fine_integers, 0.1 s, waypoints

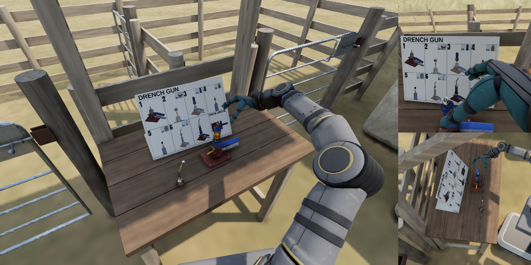R 604 -54 251, -5 71 -70, 100 4 -3, 81, tips 12 -10 103, 18 90 104, 3 89 105. Base. Camera 22 146 710, 72 -11 -68, -15 -99 0
60418,-5380,25077,-17210,-17619,-6874,8060,1241,-1027,10330,1752,8957,10373,312,8914,10550,0,0,0

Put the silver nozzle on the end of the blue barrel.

59432,-3807,25950,-17209,-17619,-6873,6047,1245,339,10450,1748,7163,10524,313,7604,10534,-7,-76,6
